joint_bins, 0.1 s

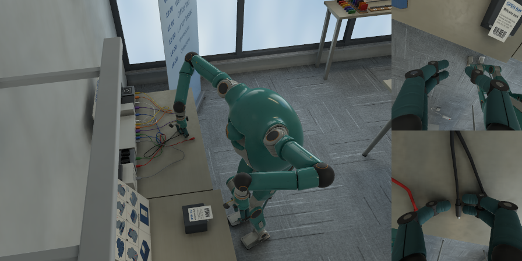R joints 57 101 -75 129 74 -55 134, 295 -397 749, -4 -2 -100, 9 -100 2, 18, tips 0 -19 129, 12 17 130, -12 17 131. L joints 84 115 -61 122 -69 82 -60, 361 405 986, 1 -5 -100, 1 -100 5, 30, tips 0 24 145, 12 -23 146, -12 -23 146. Torso joints 432. Base. Camera 841 1135 2312, -28 -67 -69, -90 42 -5

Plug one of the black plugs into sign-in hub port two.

128 128 128 128 128 128 128 39 128 128 128 128 128 128 128 128 128 128 128 128 128 128 128 128 61 128 128 128 128 128 128 128 128 128 128 128 128 128
